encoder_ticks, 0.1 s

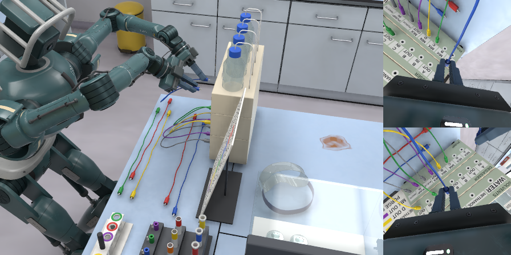R joints 118 -11 -103 84 -113 62 -57, 491 209 200, 71 31 -63, 4 88 47, 12. L joints 128 91 -124 117 -95 44 -135, 492 370 141, 72 -27 -64, -9 88 -47, 12. Torso joints 281. Base. Camera 770 -1015 1048, -17 75 -64, 97 23 0
3389,1918,878,3003,763,2756,1398,12,3503,3085,638,3378,970,2548,516,12,281,0,0,2048

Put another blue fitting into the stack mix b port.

3359,1914,862,2965,739,2712,1377,0,3451,3038,607,3331,1009,2445,458,0,281,0,0,2048
